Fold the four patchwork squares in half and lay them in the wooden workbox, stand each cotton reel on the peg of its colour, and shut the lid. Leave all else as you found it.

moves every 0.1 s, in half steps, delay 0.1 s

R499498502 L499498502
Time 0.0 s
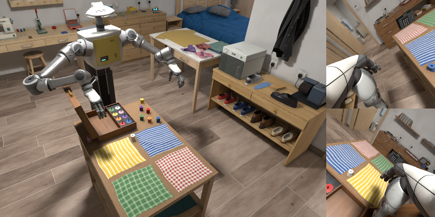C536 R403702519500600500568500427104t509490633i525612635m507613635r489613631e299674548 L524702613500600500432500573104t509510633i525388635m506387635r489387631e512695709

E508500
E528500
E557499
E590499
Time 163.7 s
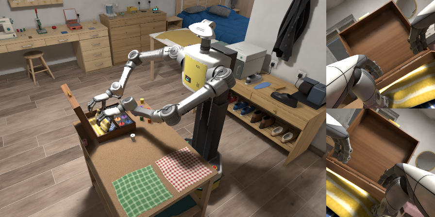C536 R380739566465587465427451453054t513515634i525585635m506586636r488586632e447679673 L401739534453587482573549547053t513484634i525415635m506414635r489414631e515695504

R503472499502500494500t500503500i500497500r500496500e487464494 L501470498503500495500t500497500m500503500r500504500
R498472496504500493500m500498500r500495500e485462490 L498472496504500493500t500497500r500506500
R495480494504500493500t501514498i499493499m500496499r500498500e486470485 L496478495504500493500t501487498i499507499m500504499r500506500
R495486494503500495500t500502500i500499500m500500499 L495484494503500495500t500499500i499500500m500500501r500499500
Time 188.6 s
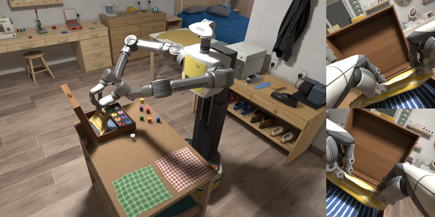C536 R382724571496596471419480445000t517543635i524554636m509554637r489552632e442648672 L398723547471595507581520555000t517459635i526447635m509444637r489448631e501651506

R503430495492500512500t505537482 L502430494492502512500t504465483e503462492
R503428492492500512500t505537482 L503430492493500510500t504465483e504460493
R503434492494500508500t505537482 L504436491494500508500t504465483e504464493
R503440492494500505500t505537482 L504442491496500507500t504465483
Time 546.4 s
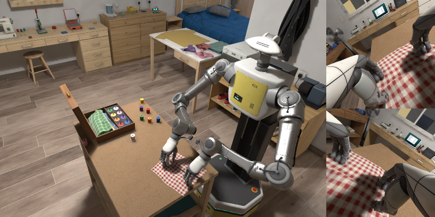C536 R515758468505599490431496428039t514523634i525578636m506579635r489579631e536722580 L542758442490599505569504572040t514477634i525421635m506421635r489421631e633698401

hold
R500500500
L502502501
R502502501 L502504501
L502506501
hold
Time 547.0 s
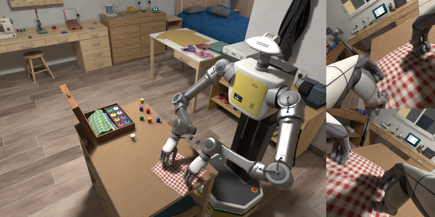C536 R515758468505599490431496428040t514523634i525578636m506579635r489580631e536722580 L542758442490599505569504572040t514477634i525421635m506421635r489421631e633699401

R500502500 Lt500501500
L500504500500500500500
R502502501
hold
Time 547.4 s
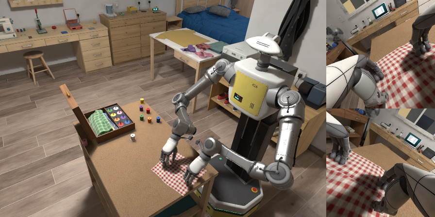C536 R515758468505599490431497428040t514523634i525578636m506579635r489580631e536722579 L542758442490599505569503572039t514477634i525421635m506421635r489421631e633699401

Rt500500501 L502504501500500500500t500501501
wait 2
Rt500503500i500496500m500497500r500496500 Lt500498500i500503500m500503500r500504500
Rt501506500i500495500m500495500r500495500 Lt501495500i500505500m500505500r500505500
Ri500495500r500495500 Lr500505500
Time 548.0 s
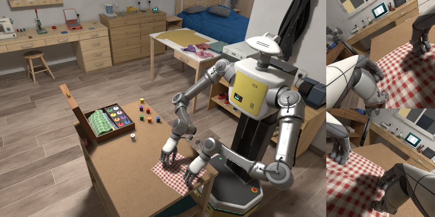C536 R515758468505599490431497428038t514523635i525577636m506578635r489579631e536722579 L542758442491599505569503572038t514476634i525422635m506422635r489422631e633698401

Rt501507500i500495500m500495500r500495500 Lt501495500i500505500m500505500r500505500
Rt501508499i500495500m500495500r500495500 Lt501494500i500505500m500505500r500505500
Rt501503499i500494500r500495500 Li500505500m500505500r500505500
Ri500494500m500495500r500495500 L500504500t500498499i500505500m500505500r500505500
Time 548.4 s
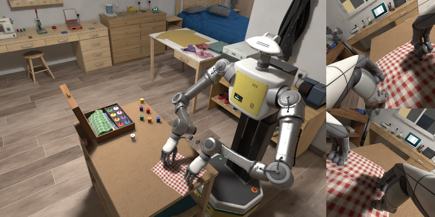C536 R515758469506599490431497428030t514525635i525571636m506572635r489572631e536722580 L543758442491599505570503572030t514475635i525428635m506428635r489429631e633698401

Ri500494500m500495500r500495500 Li500505500m500505500r500505500
Ri500494500m500495500r500495500 Li500505500m500505500r500505500
Rt500502500i500494500m500495500r500495500 L500502500i500505500m500505500r500505500
Ri500494500m500495500r500495500 Lt500498500i500505500m500505500r500505500
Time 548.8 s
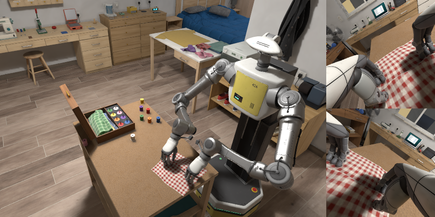C536 R515758468506599490431497428024t514524634i525563636m506566635r489565631e536722579 L542758442491599505570503572025t514476634i525435635m506434635r489435631e633698401

Ri500494500m500495500r500495500 L502504501i500505500m500506500r500505500
Ri500494500m500495500r500495500 Li500505500m500506500r500505500
Ri500493499m500495500r500495500 Li500506500m500506499r500505500
R502504501m500495500r500494500 Li500506500m500507499r500506500
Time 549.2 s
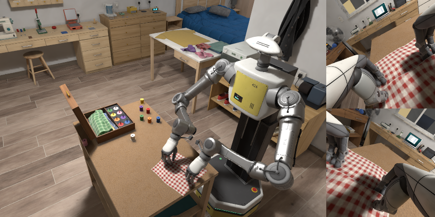C536 R515758468505599490431497428018t514524635i525556636m506560636r489559632e536722579 L542758441490599505569504572019t514474634i525441636m507437636r489441632e633698401

Rt501506499i500498499m500499499r500494500 Li500506499m500508499r500506500
Rt502519497i498494498m500496498 Li500505499
Rt503530491i497489495m500492496 Lm500508498
R502504501t504538486i496485492m500490495 L504506505m499509498
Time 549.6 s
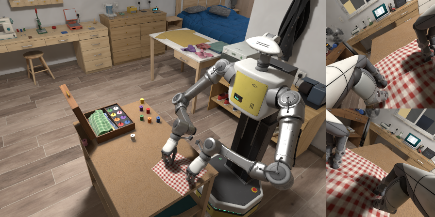C536 R515758468505599490431496428011t515526634i524549634m506558635r489553632e536722580 L542758441490599504569504572015t515474634i525447635m507439637r489448632e633698401

Rt504532487i495485492m499490496 Lt501491499i499503499m499505498
Rt503531487m499490496 Lt502478495i497508497m499508496
Rt503532487m499490496 Lt504467489i496514493m499511493
R501502503t504532486m500489495 L503502502t503468487i495515492m499512494
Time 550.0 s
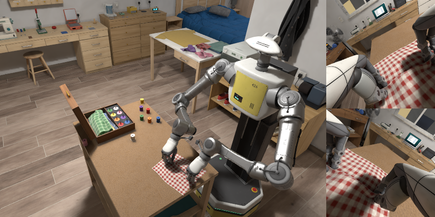C536 R515759468505599490431496428000t516536633i524549634m506555635r489552632e536722580 L542758442490599504569504572003t516467633i524452634m507444636r489449632e633699401

Rt504532486m499489495 L503500499t503469487
Rt504533486 L501502498t503469487
R501502503t504533486m498489495 L500504500t503469487m500507497
Rt504533486 L502504501t503469487
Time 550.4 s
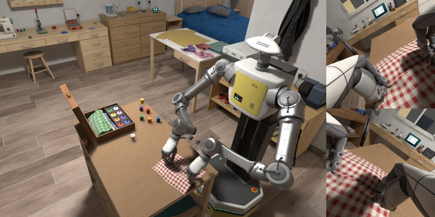C536 R515758468505599490431496428000t516536633i525550634m507554635r489552632e536722580 L542759442490599505569503572000t516464633i525451634m506450633r489449632e634699401

Rt504533486 Lt503469487m499508497
R499504502t504533486 Lt504468487i494516492
Rt504533486m497489495 L503504499t504468487
R501506503t504533486 L503506499t504468487m501508496
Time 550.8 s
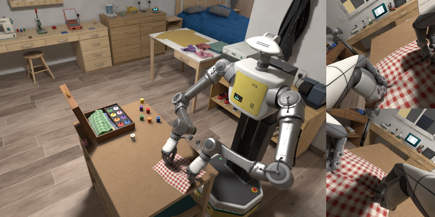C536 R515758468505599490431496428000t516537634i525550634m508554635r489552632e536722580 L542759442490599505569503572000t516463633i525450634m505451634r489449632e634699401

R499506504t504533485 Lt504468486
Rt504533485m500489494 L501504498t504468486
Rt504533485 Lt504468486
Rt504533485 Lt504468486
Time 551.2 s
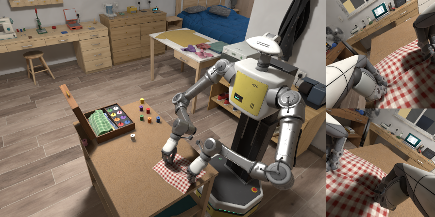C536 R515758468505599490431496428000t516537634i525550635m505553635r489552632e536722580 L543759442490599505569503572000t516463634i524450634m508451634r489449632e634699401

Rt504533485 L503506499t504468486
R498504503t504533485 L503504499t504468486
Rt504533485 Lt504468486
Rt504533485 Lt504468486
R499506504t504533486 Lt504468486
Rt504533486 Lt504468486
Rt504533486 Lt504468486
Rt504533486 Lt504468486
Rt504533486 Lt504468486
Rt504533486 Lt504468486
R499504504t504533486 Lt504468486
R499500504t504533486 L501500498t504468486
R498496503t504533485 L501496498t504468486
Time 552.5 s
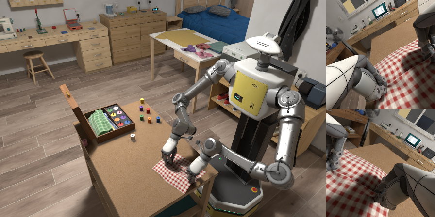C536 R515758468505599490431496428000t516537634i525551635m504554635r489552632e536722580 L543759442490599505569503572000t516463634i524450634m508451634r489449632e634699401

R498492503t504533485 L503490499t504468486
R499486504t504533485 L502484501t504468486
R501480503t504532485 L502480501t504468486
R501476503t504532485 L503476499t504468486
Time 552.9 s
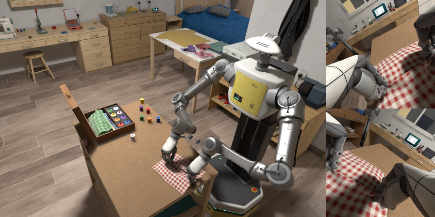C536 R515756469505599490431497428000t516537634i525551635m504554636r489552632e535722580 L542757441490599505569503572000t516463634i525450634m508451634r489449632e634698401

R499472502t504532485 L503474499t504468486
R499472502t504532485 L502472501t504468486
R499474502t504532486 L502472501t504468486
R501476503t504532486 L503476499t504468486
